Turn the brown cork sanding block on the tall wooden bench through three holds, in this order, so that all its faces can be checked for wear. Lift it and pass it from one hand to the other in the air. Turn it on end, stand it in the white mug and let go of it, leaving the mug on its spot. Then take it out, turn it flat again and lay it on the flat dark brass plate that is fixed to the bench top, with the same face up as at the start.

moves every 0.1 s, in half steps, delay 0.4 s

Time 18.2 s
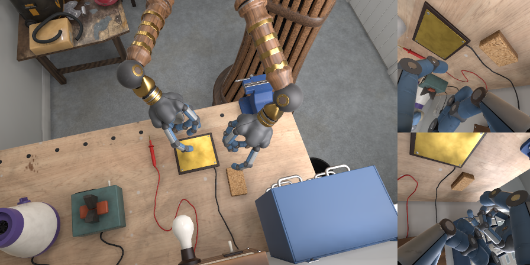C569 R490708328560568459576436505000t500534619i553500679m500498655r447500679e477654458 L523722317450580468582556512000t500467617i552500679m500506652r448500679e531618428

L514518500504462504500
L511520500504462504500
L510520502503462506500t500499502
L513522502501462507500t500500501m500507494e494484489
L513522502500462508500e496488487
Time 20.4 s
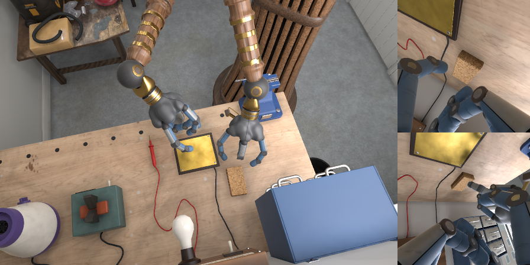C569 R490708328560568459576436505000t500534619i553500679m500498655r447500679e477654458 L532740315485577437518564575000t500467616i552500679m500507651r448500679e527609429

L499546476
L496544476500500500500t500499502
L499536479t500499503
L499526484t500498504m500507494
R503498503 L499514490t500499505
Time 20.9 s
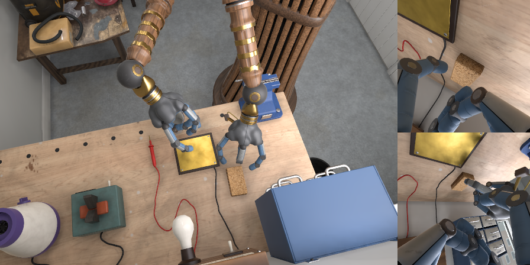C569 R490708328560568459576436505000t500534619i553500679m500498655r447500679e477654458 L531745312485577437518564575000t500467617i552500679m500507652r448500679e530614426

L501508493t500499505
Lt500499505
Lt500499502m501507496
hold
hold
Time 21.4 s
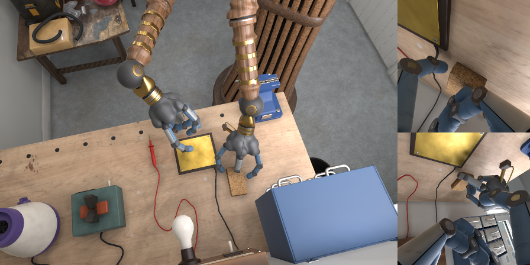C569 R490708328560568459576436505000t500534618i553500679m500498655r447500679e477654458 L530754307486577437518564575000t500467616i552500679m500507651r448500679e535622420

R503498500
Lt500499503
Lt500499504
Lt500499505
hold
hold
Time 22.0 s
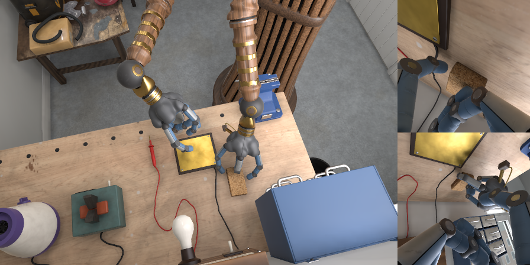C569 R490708328560568459576436505000t500534618i553500679m500498655r447500679e477654458 L530755306486577438518564575000t500467616i552500679m500507650r448500679e535622419

Lt500499502
hold
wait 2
Lt500499503i493500500r507500500
Lt500499504i495500502r505500502
Lt500499505i495500502r505500502
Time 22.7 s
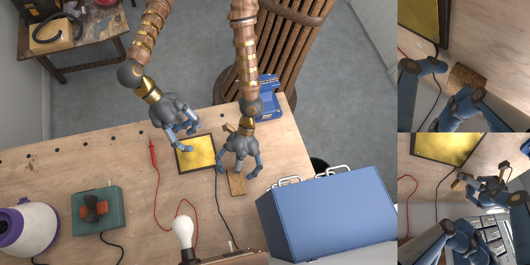C569 R490708328560568459576436505000t500534618i553500679m500497655r447500679e477654458 L530755306486577438518564575000t500467617i552500679m500507650r448500679e535622419

Li495500501r505500501
Li494500501r506500501
Lt500499502i494500501r506500501
Li494500501r506500501
Li494500501r506500501
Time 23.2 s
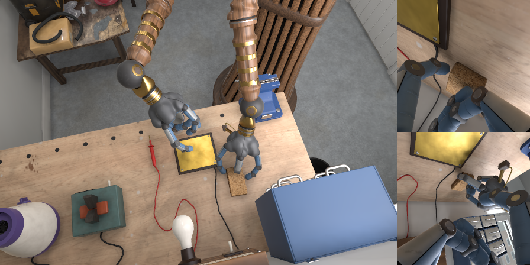C569 R490708328560568459576436505000t500534618i553500679m500497655r447500679e477654458 L530755306486577438518564575000t500467616i548500680m500507650r452500680e535622419

Rm500493494
Lt500499503i494500501r506500501
Lt500499504i494501501
Rm500493495 Lt500499505r506500501
Li494502501
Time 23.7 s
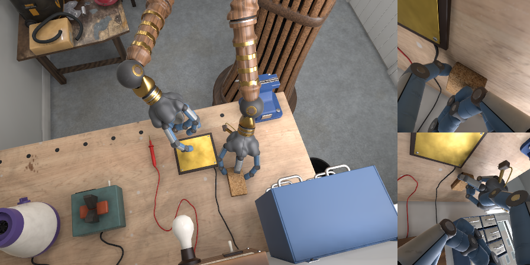C569 R490708328560568459576436505000t500534619i553500679m500497655r447500679e477654458 L530755306486577438518564575000t500467616i543500683m500507651r459500682e535622419

hold
hold
hold
hold
L501494501
L501484501e492484489
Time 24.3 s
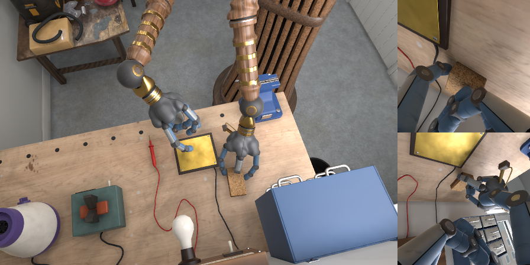C569 R490708328560568459576436505000t500534618i553500679m500497654r447500679e477653458 L530754306486577437518564575000t500467617i543500687m500507652r460500685e535622419

L501470501501504499500t500499504r506500499
L503458503501508496500i494499499r507500499
L499452504503516494500t500499505r508500498
L499452504504524493500
L499458504504530490500t500500502m501508494r508501498
L499464504506534489500t500500501e493484493
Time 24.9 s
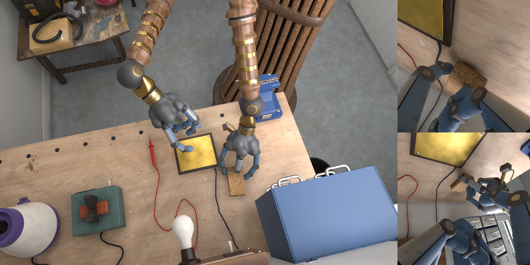C569 R490708328560568459576436505000t500534618i553500679m500497654r447500679e477654458 L530751306485577438519564575000t500467617i542502687m500506653r460500686e533618419

L496468504506536489500
L497470506504536490500
L496470507504538493500
L497472506504538493500
L497472506501538493500e503502489
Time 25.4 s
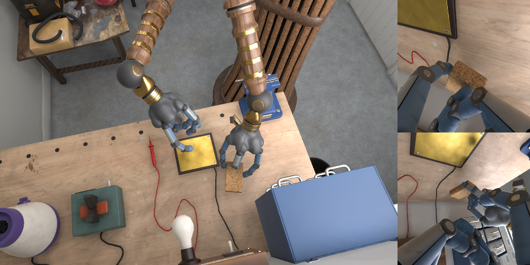C569 R490708328560568459576436505000t500534618i553500679m500497654r447500679e477654458 L528740308478581445541559570000t500467617i543501687m500507653r461501686e528609418

L497474506500538494500e504504487
L497476506501538496500
L497476506501538496500
L496476504500538497500
L496478504499540499500e511518483
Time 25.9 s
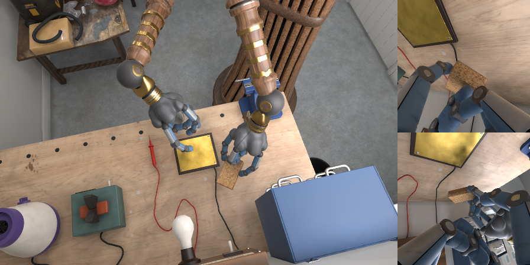C569 R490708328560568459576436505000t500534618i553500679m500497654r447500679e477654458 L526732310468585458568552552000t500468616i543501687m500507652r461501686e528608419

L497480506499540499500e512518480
L496482504499538501500e513520482
L496482504497538503500e516522479
L497484506497538503500e517522478
L496484507497538503500e517524478
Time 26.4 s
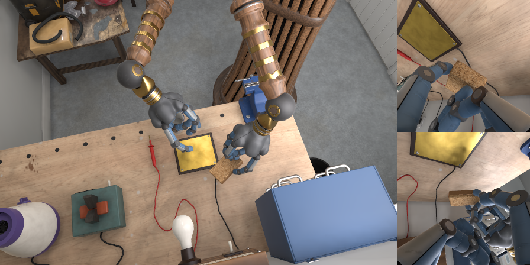C569 R490708328560568459576436505000t500534618i553500679m500497654r447500679e477654458 L524726311458586472584548524000t500468617i543501687m500507652r461501686e529611418

L497486506496538504500e519524476
L497486506494538506500e520524472
L496488504494538508500e522522471
L497490506494538508500e522524468
L497490506494538508500e522522468
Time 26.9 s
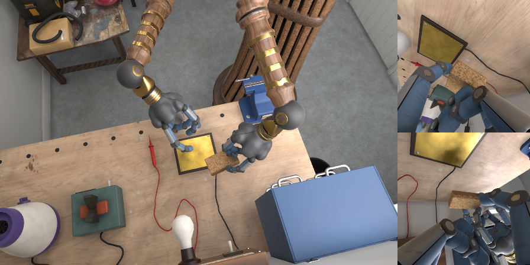C569 R490708328560568459576436505000t500534618i553500679m500497654r447500679e477654458 L522722313450586486587549491000t500468616i543501687m500507652r461501686e533617414

L497492506493538510500e524522468
L496492504494536511500e524520468
L497494506494532511500e523518469
L499496504494526508500
Rm500493494 L499496504496520507500
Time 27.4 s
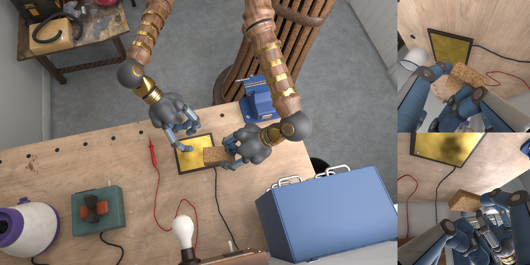C569 R490708328560568459576436505000t500534618i553500679m500497654r447500679e477654458 L520719315443582501575552459000t500468617i543501687m500507652r461501686e537622409

L500498503497512506500
hold
Rm500493495
L503498503
hold
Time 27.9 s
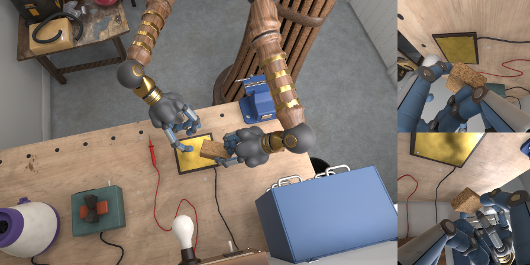C569 R490708328560568459576436505000t500534618i553500679m500497654r447500679e477654458 L518718317439578514556554437000t500468616i543501687m500507652r461501686e542627404

hold
R507504499
R513510496500502500500
R521520493501504501500
R527528490501504501500m500493494
R533534488501504501500
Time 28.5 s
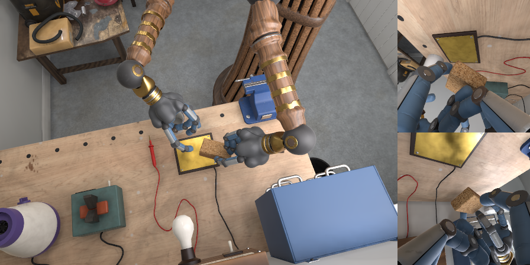C569 R490708328560568459576436505000t500534618i553500679m500496654r447500679e477654458 L518718317438577514554555436000t500468616i543501687m500507652r461501686e543627404

R533532488500506500500
R527526490500504500500
R520518492
R511508494
R507504499
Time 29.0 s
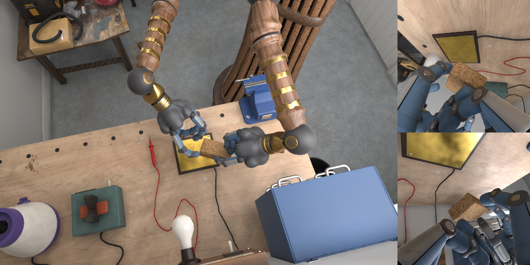C569 R496716325559569458577436502000t500534617i553500679m500496653r447500679e480654456 L518718317438577514554555436000t500468617i543501687m500507652r461501686e543627404

hold
R504500501
hold
hold
hold
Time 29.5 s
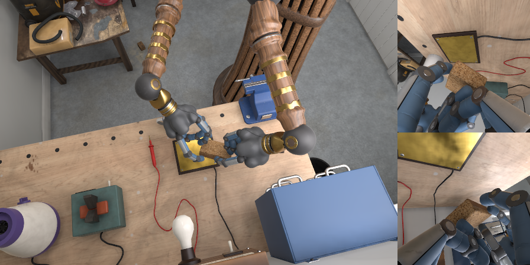C569 R499720323558569457577436501000t500534618i553500679m500496653r447500679e482655454 L518718317438577514554555436000t500468616i543501687m500507652r461501686e543627404

Rm500493495
hold
R500498503
hold
hold
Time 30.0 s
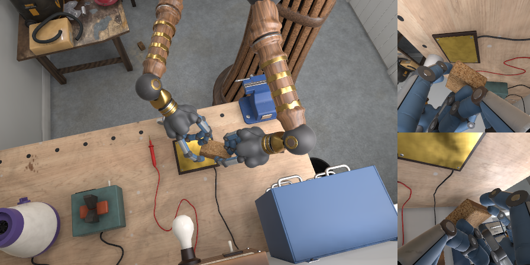C569 R500720323558569457577436501000t500534618i553500679m500496653r447500679e482655454 L518718317438577514554555436000t500468617i543502687m500507652r461501686e543627404

hold
Ri493500501r507500501
Ri495500502r505500502
Ri495500502r505500502
Ri495500501r505500501
Ri494500501r506500501
hold
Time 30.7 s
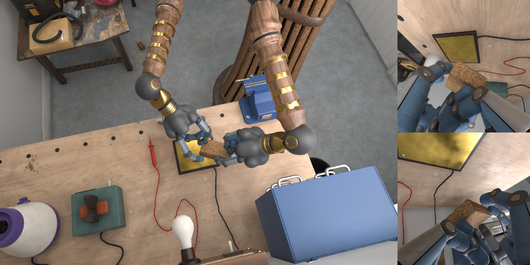C569 R499720323558569457577436501000t500534618i552500679m500496653r448500679e482655455 L518718317438577514554555436000t500468616i543502687m500507652r461501686e543627404

Rt500500501i494500501r506500501
Ri494500501r506500501
Ri494500501r506500501
Ri494500501r506500501
Rt500501502m500493494
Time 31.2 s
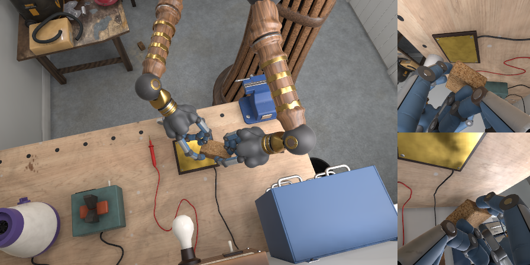C569 R499720323558569457577436501000t500534618i543500682m500496654r457500682e482655454 L518718317438577514554555436000t500468617i543502687m500507652r461501686e543627404

Rt500501503i494500500r506500500
Rt500501504i494500500r506500500
Ri494501500r506500500
Ri494501500r506501500
Rt500500502i493502500r507501500
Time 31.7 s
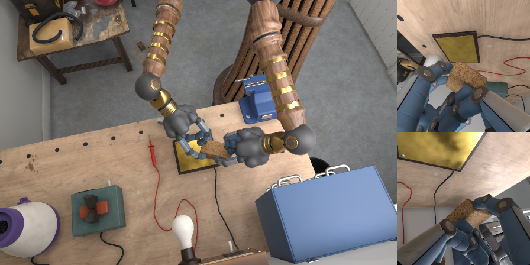C569 R499720323558569457577436501000t500533618i539500684m500495653r461500684e482655455 L518718317438577514554555436000t500468616i543502687m500507652r461502686e543627404

hold
hold
Li506500499m500501500r494499499
Lt500498503i506499499m500501500r494498499
Lt500498504i506498499m500501500r494497499
